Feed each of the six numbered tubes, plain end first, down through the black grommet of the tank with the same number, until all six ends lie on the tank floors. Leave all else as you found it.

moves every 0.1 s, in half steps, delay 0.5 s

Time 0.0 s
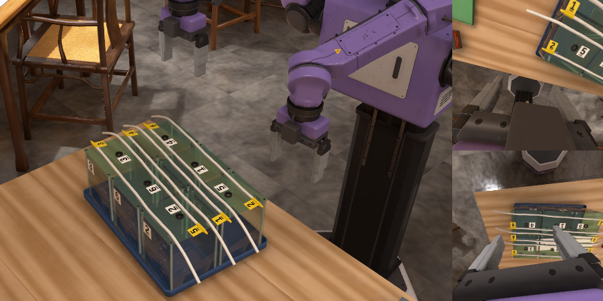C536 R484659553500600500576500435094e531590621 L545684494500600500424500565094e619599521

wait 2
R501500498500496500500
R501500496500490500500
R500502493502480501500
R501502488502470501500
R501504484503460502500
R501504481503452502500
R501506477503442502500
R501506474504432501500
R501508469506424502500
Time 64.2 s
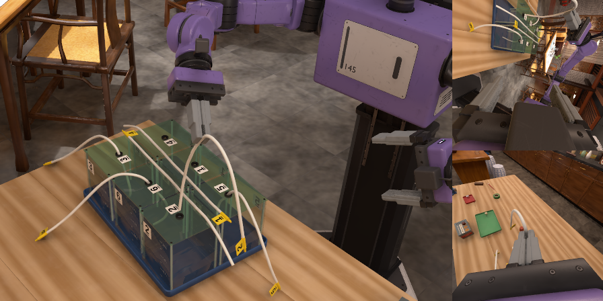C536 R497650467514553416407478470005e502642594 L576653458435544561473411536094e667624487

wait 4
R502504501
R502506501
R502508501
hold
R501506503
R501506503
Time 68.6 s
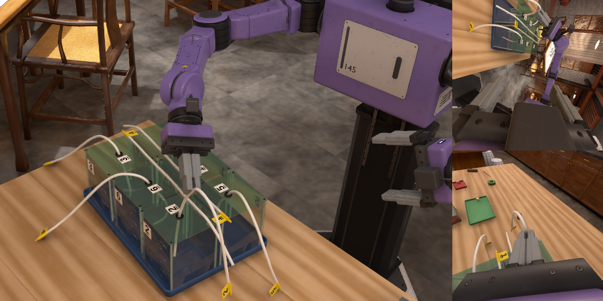C536 R494681469514553416407478470005e498658598 L576653458435544561473411536094e667624487

hold
hold
R500500500500500500510
R500500500500500500509
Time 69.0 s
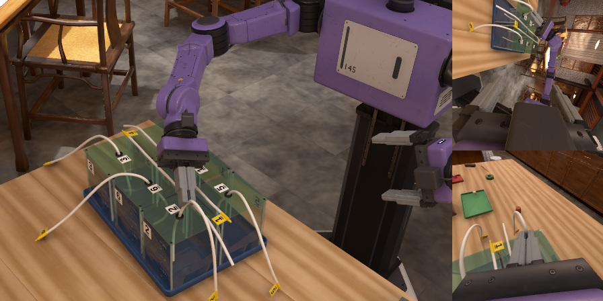C536 R491691471514553416407478470005e498662600 L576653458435544561473411536094e667624487

hold
hold
hold
hold
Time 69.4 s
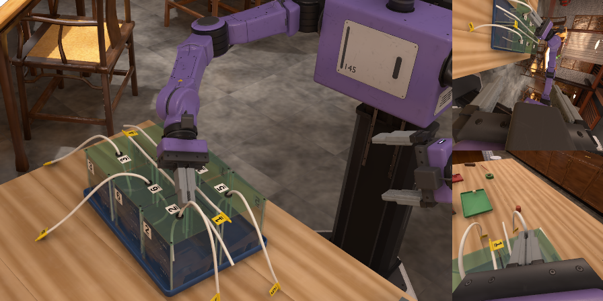C536 R491692472514553416407478470005e498663601 L576653458435544561473411536094e667624487

hold
hold
hold
hold
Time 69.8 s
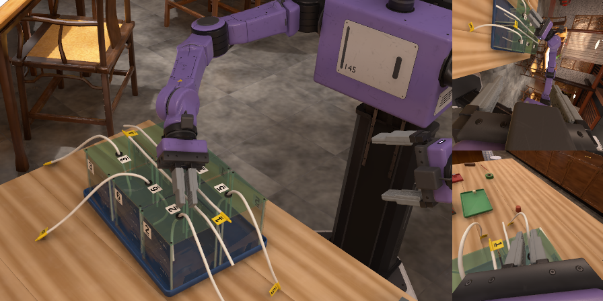C536 R491692472514553416407478470014e498663601 L576653458435544561473411536094e667624487

hold
hold
hold
R498492513
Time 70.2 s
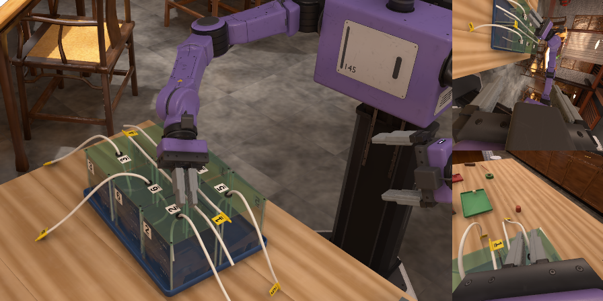C536 R491692472514553416407478470014e498663601 L576653458435544561473411536094e667624487

R495478528
R490450551506498502500
R485426572515496503500
R482426587535490505500
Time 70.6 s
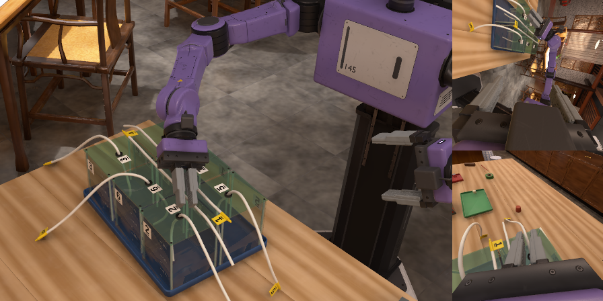C536 R491692472514553416407478470014e498663600 L576653458435544561473411536094e667624487

R481444593556484506500
R482486584573478506500
R485526569580476506500
R489562548574476504500
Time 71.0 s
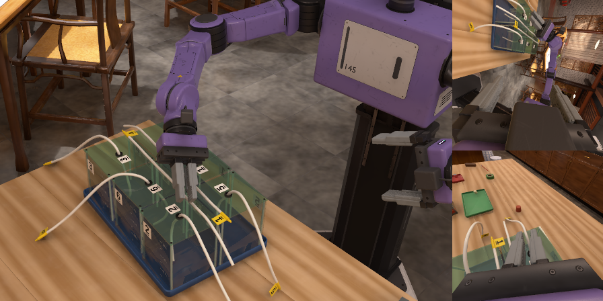C536 R491690475514553417407478470014e496661604 L576653457435544561473411535094e667624487

R493580532564478502500
R497576519545486501500
R499562509
R499540504
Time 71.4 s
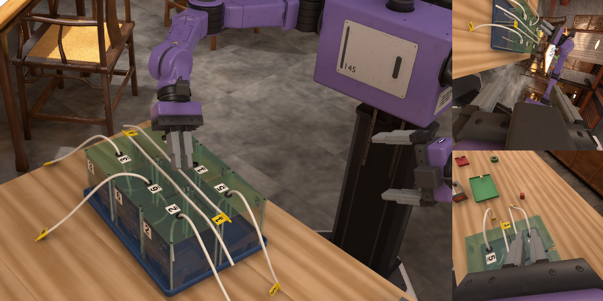C536 R487681488517571432410482460014e494650607 L576653458435544561473411536094e667624487

hold
hold
hold
hold
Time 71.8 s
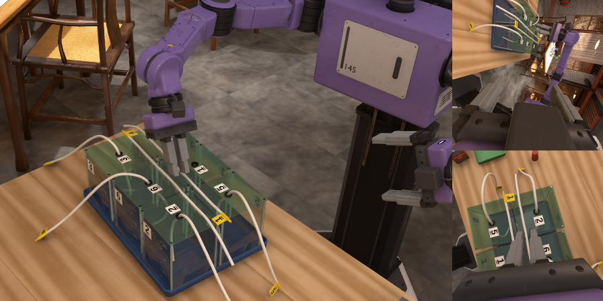C536 R486691494522590463416498446014e501645594 L576653458435544561473411536094e667624487

hold
R503508502
R505516503500502500500
R505524503
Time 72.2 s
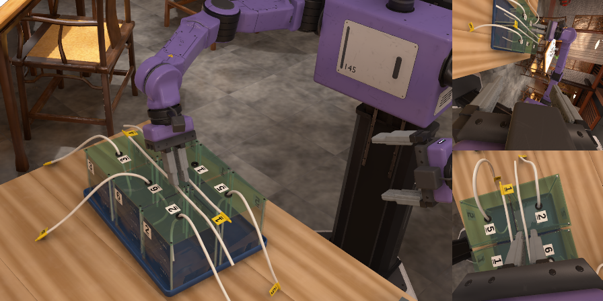C536 R486696494521592467417500445014e503647591 L576653458435544561473411536094e667624487

R505528503
R503526502
R502522501
R502514501
R500508500
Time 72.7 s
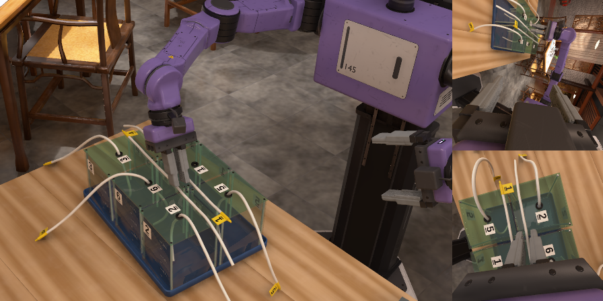C536 R486697495521592468416500445014e503647591 L576653458435544561473411536094e667624487

R500504500
hold
R500500500500500500492
hold
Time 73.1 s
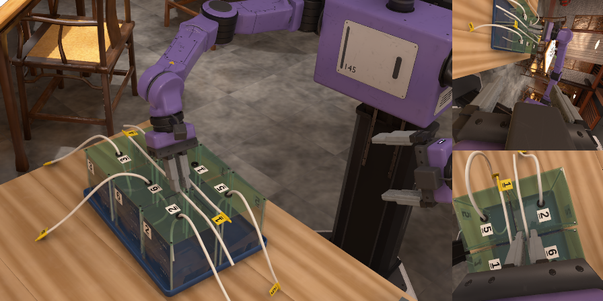C536 R487701495521592467416500446014e502649592 L576653458435544561473411536094e667624487

hold
hold
hold
R500500500500500500497
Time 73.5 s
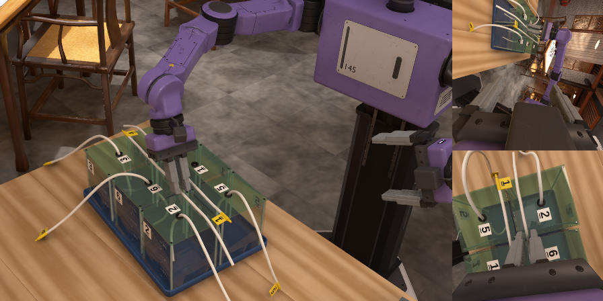C536 R487702495521592467416500446014e502649592 L576653458435544561473411536094e667624487

hold
hold
R502478501500500500507
R502450501
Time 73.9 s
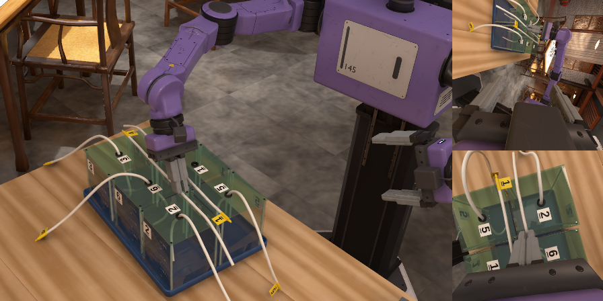C536 R487702495521592467416500446005e502649592 L576653458435544561473411536094e667624487

R501404503
R501366503502500501500
R498338506507500504500
R500324514512500508500
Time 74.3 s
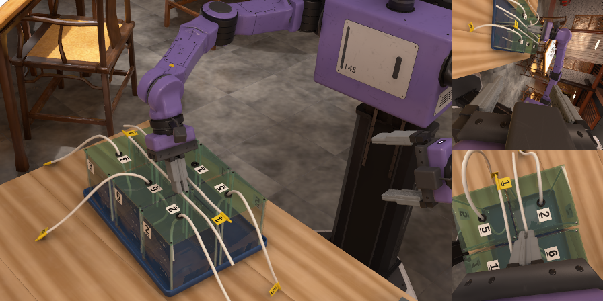C536 R487702495521592467416500446005e502649592 L576653458435544561473411536094e667624487

R505320539521498512500
R510318567528498516500
R509328598536496522500
R503346618541496528500
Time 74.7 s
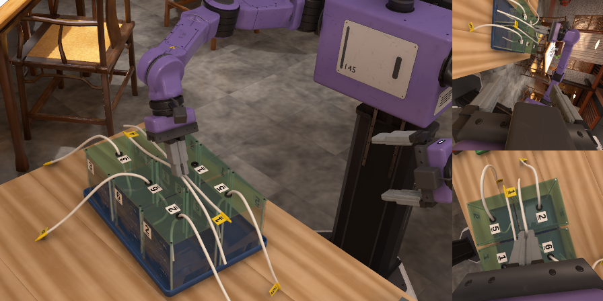C536 R486688495521592468416500446005e503644592 L576653458435544561473411536094e667624487

R489376628550496534500
R470406630557496536500
R449442622561496539500
R431468613561496539500
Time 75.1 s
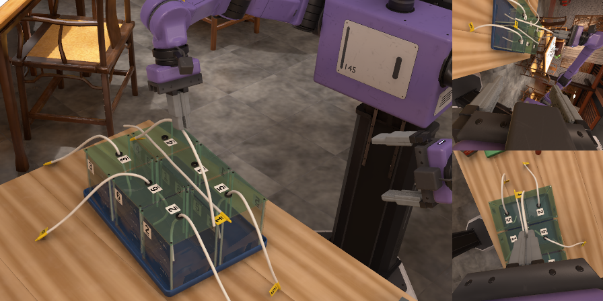C536 R487661501515596477417500445005e510630589 L576653457435544562473411535094e667624487

R423486607555496537500
R422498604550496534500
R435506603541496528500
R449516601535498523500
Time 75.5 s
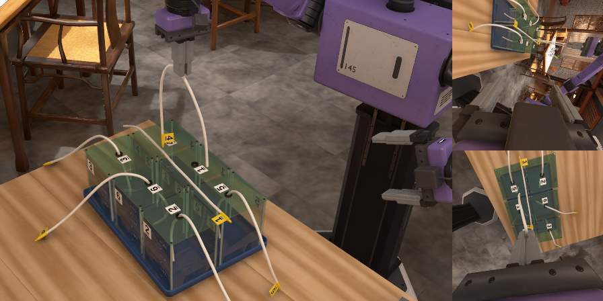C536 R485642520498600502418499443005e516616591 L576653458435544561473411536094e667624487

R462526588527498518500
R472536573520498513500
R481538553
R487536537
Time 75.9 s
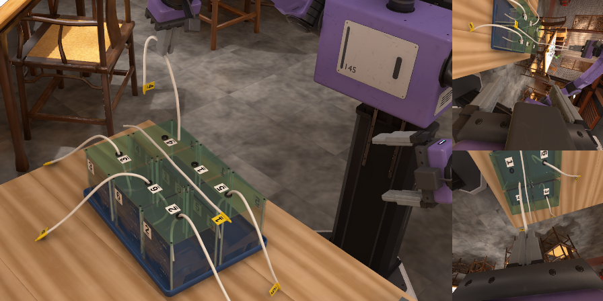C536 R475640533480595526419500441005e520610592 L576653457435544562473410535094e667624487

R493530522
R498520511
R499512504
hold
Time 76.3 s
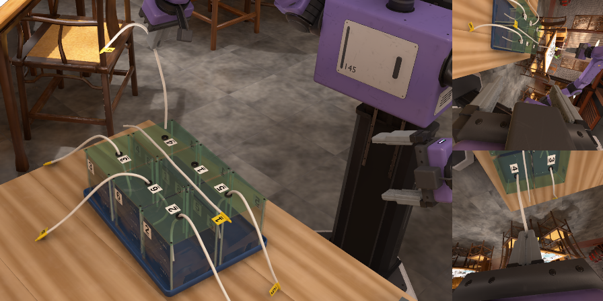C536 R467643548469586541420500440005e517606602 L576653458435544561473411536094e667624487

R500502500
hold
hold
hold
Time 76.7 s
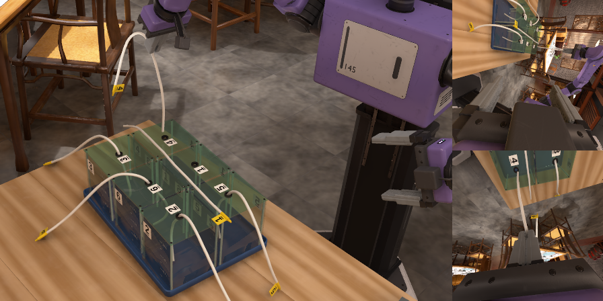C536 R466648552468585542420500440005e514606607 L576653458435544561473411536094e667624487

hold
hold
hold
hold
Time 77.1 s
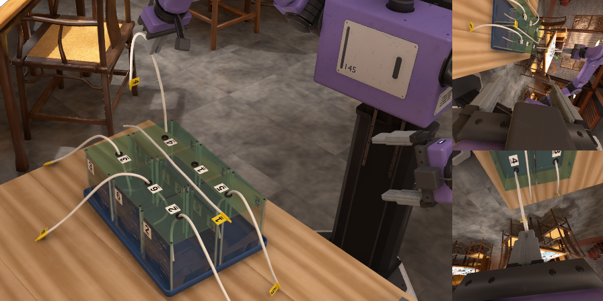C536 R466648552468585542420500440005e513607607 L576653458435544561473411536094e667624487

hold
hold
hold
hold
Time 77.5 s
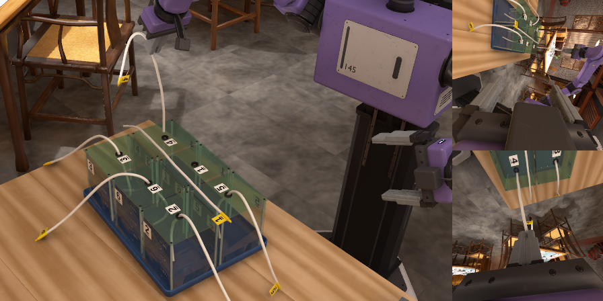C536 R466648552468585542420500440005e513607607 L576653458435544561473411536094e667624487

hold
hold
hold
hold
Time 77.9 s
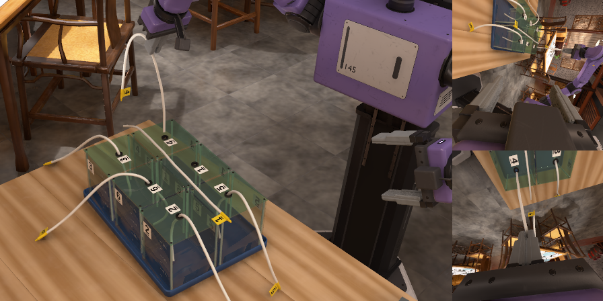C536 R466648552468585542420500440005e513607607 L576653458435544561473411536094e667624487

hold
hold
hold
hold
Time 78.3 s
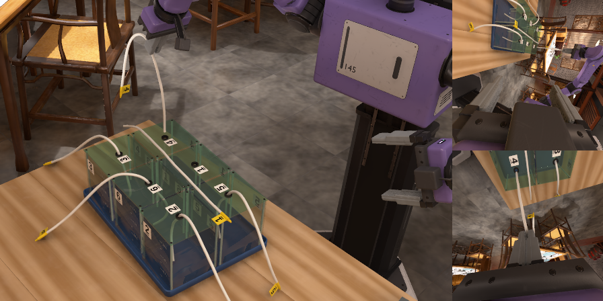C536 R466648552468585542420500440005e513607607 L576653458435544561473411536094e667624487

hold
hold
hold
hold
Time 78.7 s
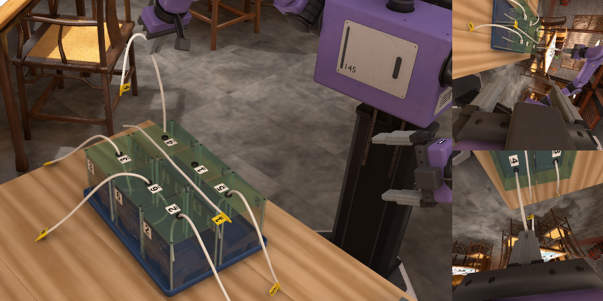C536 R466648552468585542420500440005e513607607 L576653458435544561473411536094e667624487

hold
hold
hold
hold
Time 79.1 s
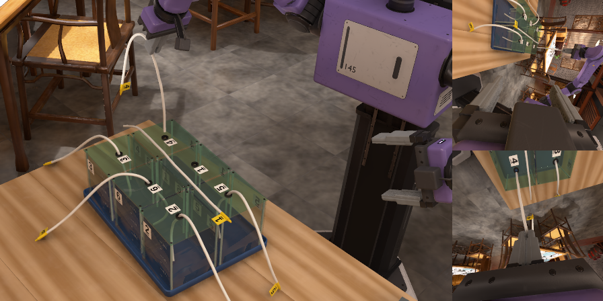C536 R466648552468585542420500440005e513607607 L576653458435544561473411536094e667624487

hold
hold
hold
hold
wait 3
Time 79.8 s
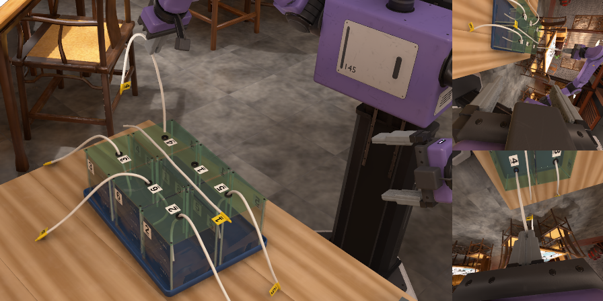C536 R466648552468585542420500440005e513607607 L576653458435544561473411536094e667624487

hold
R500504500
R500508500
R500512500
R500514500
R500514500
R500514500
R500518500
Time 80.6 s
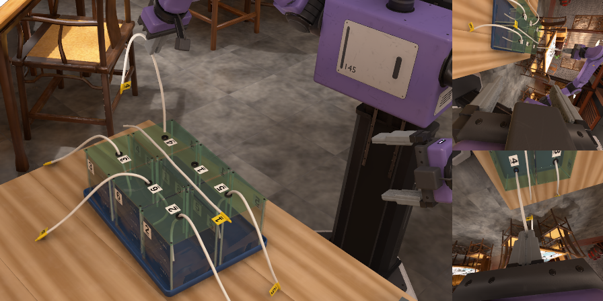C536 R466649552468585542420500440005e513607607 L576653458435544561473411536094e667624487

R502520501
R501524503
R501522503
R501518503
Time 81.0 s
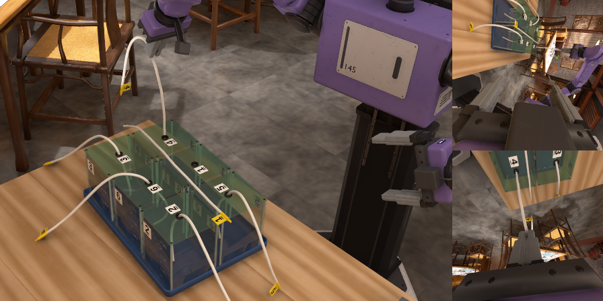C536 R466651552468585542420500440005e513607608 L576653458435544561473411536094e667624487

hold
R500504500
hold
hold
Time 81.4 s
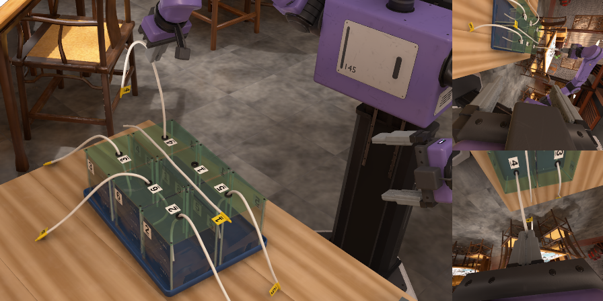C536 R466653552468585542420500440005e511608608 L576653458435544561473411536094e667624487

hold
hold
hold
hold
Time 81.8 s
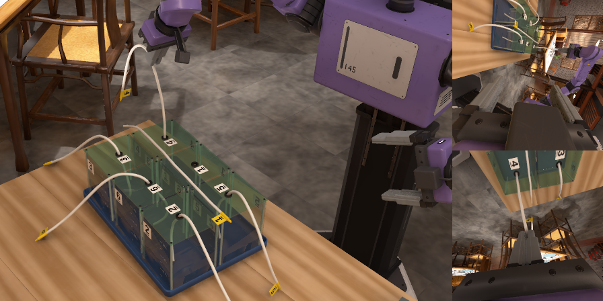C536 R466656552468585542420500440005e511609609 L576653458435544561473411536094e667624487

R500512500
R501528503
R502552504
R502574504
R505592503e463542511
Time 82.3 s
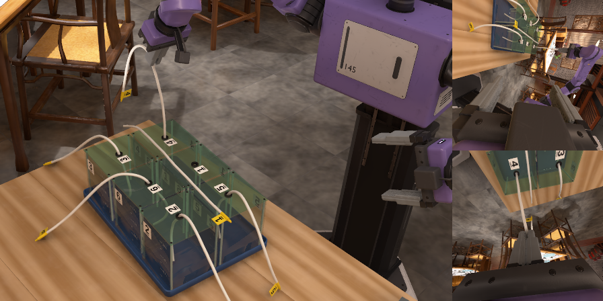C536 R466656552468585542420500440005e511609609 L576653458435544561473411536094e667624487

R507604500
R511606498
R513604495
R513596492
